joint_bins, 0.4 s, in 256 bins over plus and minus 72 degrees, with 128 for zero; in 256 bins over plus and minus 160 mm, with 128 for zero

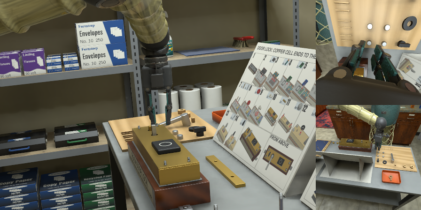R joints 105 28 69 110 -82 -73 -3, 661 8 82, -1 0 -100, 99 -16 -1, 28. Torso joints 643. Camera 510 -1206 381, 12 97 -21, 99 -14 -8

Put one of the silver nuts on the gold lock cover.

125 125 126 126 125 130 130 64 128
